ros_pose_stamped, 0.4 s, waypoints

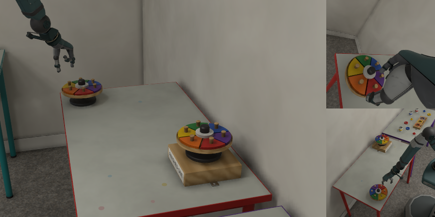R 397 341 190, 1 0 -100, 72 69 1, 39, tips 15 10 125, 15 84 126, 7 43 74. Base. Camera 470 -1396 761, 18 89 -41, 98 -19 0
pose: {position: {x: 0.3968, y: 0.3406, z: 0.1904}, orientation: {x: 0.394, y: 0.919, z: 0.003, w: 0.002}}
gripper: {position: 0.0386}
thumb: {thumb_x: 0.0146, thumb_y: 0.0099, thumb_z: 0.1247}
index: {index_x: 0.0146, index_y: 0.0837, index_z: 0.1257}
middle: {middle_x: 0.0066, middle_y: 0.0435, middle_z: 0.0740}
base: {forward: 0.0000, left: 0.0000, turn_left: 0.000}

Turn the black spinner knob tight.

pose: {position: {x: 0.3855, y: 0.3293, z: 0.1925}, orientation: {x: 0.394, y: 0.919, z: 0.000, w: 0.000}}
gripper: {position: 0.0390}
thumb: {thumb_x: 0.0147, thumb_y: 0.0097, thumb_z: 0.1246}
index: {index_x: 0.0146, index_y: 0.0839, index_z: 0.1257}
middle: {middle_x: 0.0066, middle_y: 0.0435, middle_z: 0.0737}
